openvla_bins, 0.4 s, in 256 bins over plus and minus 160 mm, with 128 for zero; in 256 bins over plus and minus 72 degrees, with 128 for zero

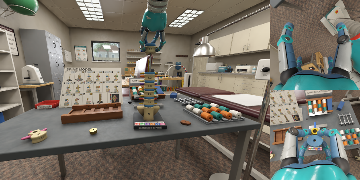R 63 -188 421, -3 49 87, 72 62 -33, 44, tips 0 -22 120, 16 0 119, 0 36 123, -36 0 123. L -358 -68 31, 0 98 19, 89 -9 44, 126, tips 0 73 123, 73 0 123, 0 -73 123, -73 0 123. Base. Head -27 11. Camera 247, 0 -98 -19

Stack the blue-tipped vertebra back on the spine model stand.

128 131 128 128 128 128 60 128 128 128 128 128 128 128 128 128 128 128 128 128 128 128 128 128 128 255 128 128 128 128 128 128 128 128 128 128 128 128 128 128 128 128 128
